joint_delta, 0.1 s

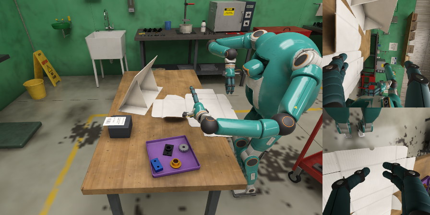R joints 69 51 -67 142 69 -74 17, 255 -29 916, 3 38 -92, 6 92 38, 28, tips 0 -23 145, 12 23 146, -12 22 146. L joints 41 47 -19 67 136 -74 94, 542 203 985, 16 -98 -8, 1 -8 100, 126, tips 0 75 145, 12 -74 147, -12 -74 147. Torso joints 483. Base. Camera 711 1049 1495, -1 -84 -54, -100 2 -2

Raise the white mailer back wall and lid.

R499500500500500500501502t500498500i500502500m500502500 L500500500499500500499500t500499500i500502500m500501500 B500500500
